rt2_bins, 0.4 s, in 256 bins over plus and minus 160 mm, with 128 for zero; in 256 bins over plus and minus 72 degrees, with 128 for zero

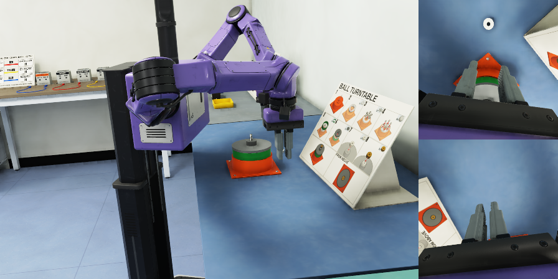R 442 -261 1012, 0 0 -100, -95 -31 0, 12. L 365 127 990, 0 -1 -100, 83 -56 1, 38. Base. Camera 533 -1302 1385, -26 92 -30, 97 25 -7

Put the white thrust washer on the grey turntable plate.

0 128 128 128 128 128 128 222 142 161 74 128 128 128 152 128 128 128
